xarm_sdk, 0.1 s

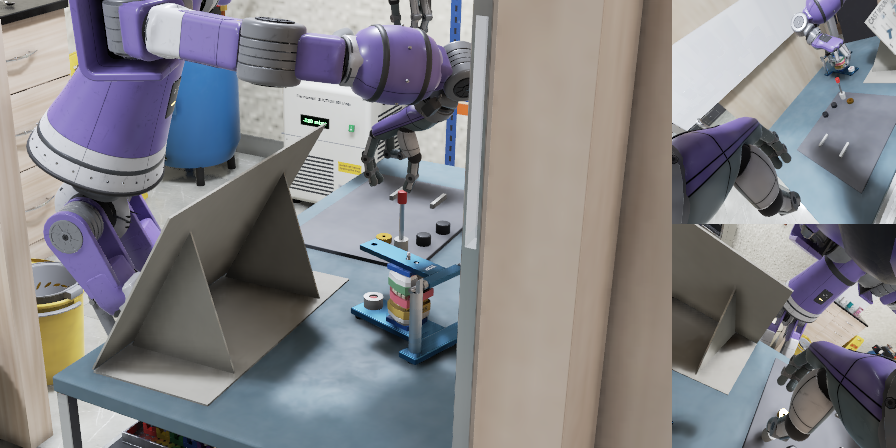R 476 -232 163, -2 0 -100, -90 43 1, 43, tips 15 18 124, 24 76 126, 6 76 126, -10 40 66. L 448 265 292, 0 0 -100, -71 71 0, 39, tips 15 -20 124, 24 -73 125, 7 -74 126, -10 -41 66. Base. Camera 647 -1857 798, -15 90 -40, 99 16 0
right.set_servo_cartesian([476.2, -231.5, 162.9, 179.3, -0.6, -115.5])
right.set_gripper_position(383)
right.move_thumb(14.8, 17.9, 124.3)
right.move_index(24.1, 76.1, 125.6)
right.move_middle(6.3, 76.1, 125.7)
right.move_ring(-9.8, 39.9, 65.8)
left.set_servo_cartesian([448.0, 265.2, 292.2, -180.0, 0.1, -135.0])
left.set_gripper_position(343)
left.move_thumb(14.9, -19.7, 124.1)
left.move_index(23.9, -73.2, 125.3)
left.move_middle(6.6, -73.7, 125.6)
left.move_ring(-10.1, -40.8, 65.7)
base.move(0.0, 0.0, 0.0)

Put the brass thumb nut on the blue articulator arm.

right.set_servo_cartesian([461.6, -184.3, 161.9, 179.3, -0.6, -93.0])
right.set_gripper_position(385)
right.move_thumb(14.8, 18.0, 124.3)
right.move_index(24.0, 76.5, 125.6)
right.move_middle(6.3, 76.5, 125.6)
right.move_ring(-9.8, 39.9, 65.9)
left.set_servo_cartesian([447.9, 265.4, 292.0, -179.9, 0.0, -135.0])
left.move_index(24.0, -73.9, 125.1)
left.move_middle(6.1, -74.2, 125.8)
left.move_ring(-10.1, -40.8, 65.8)
base.move(0.0, 0.1, 0.0)
